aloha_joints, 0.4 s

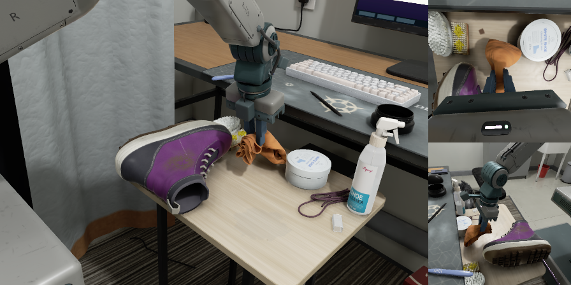R joints -78 60 25 71 -28 42 11, 36 676 654, -4 23 -97, 99 12 -1, 14. Torso joints 317. Camera 480 76 1040, -60 64 -48, 71 71 5
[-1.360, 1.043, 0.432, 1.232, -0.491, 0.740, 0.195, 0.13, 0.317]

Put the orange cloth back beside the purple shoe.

[-1.412, 1.201, 0.420, 1.027, -0.498, 0.771, 0.167, 0.08, 0.317]
